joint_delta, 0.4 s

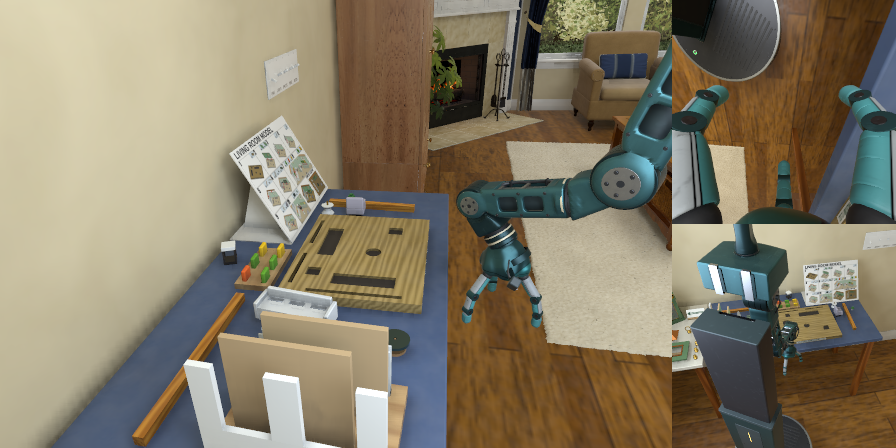R joints -1 6 68 -2 -114 -4, 330 1 20, 2 0 -100, 100 8 2, 139, tips 0 -78 153, 67 39 153, -67 39 153. Torso joints 835. Base. Camera 18 810 631, 62 -65 -44, -74 -67 -5

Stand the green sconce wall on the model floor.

R422457597395500297471t500512500i485492500m515492500
